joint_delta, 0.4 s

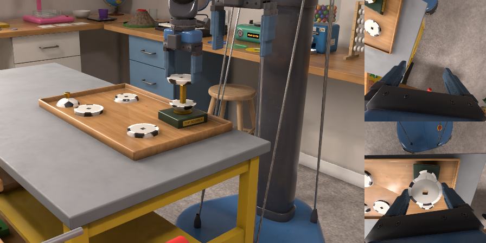R joints -27 -3 102 0 -99 29, 383 -63 137, 0 0 -100, 4 100 0, 80. L joints 1 26 89 0 -115 -1, 576 223 276, 0 0 -100, 0 100 0, 94. Torso joints 805. Base. Camera 1324 651 426, -75 -57 -34, -61 79 1

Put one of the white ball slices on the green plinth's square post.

R496499496501505508495 B500500500
